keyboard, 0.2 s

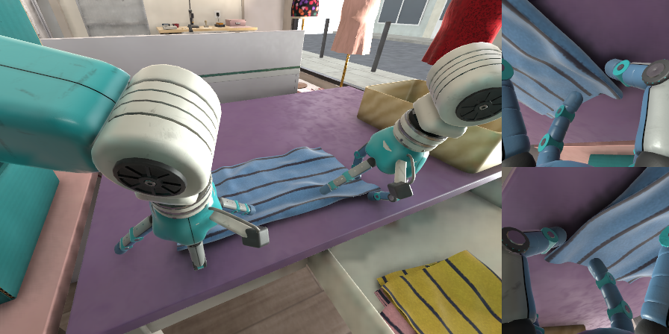R 216 268 324, -14 93 34, -34 -37 86, 31, tips 0 -32 122, 94 0 111, 0 13 123, -94 0 111. L -87 267 209, -14 92 35, 34 38 -86, 32, tips 0 33 122, 92 0 112, 0 -13 123, -93 0 111. Base. Head -15 36. Camera 1090, 0 59 81, 100 0 0

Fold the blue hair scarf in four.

R> z8 thumb 0 0 1 L> z3 thumb 0 -1 2
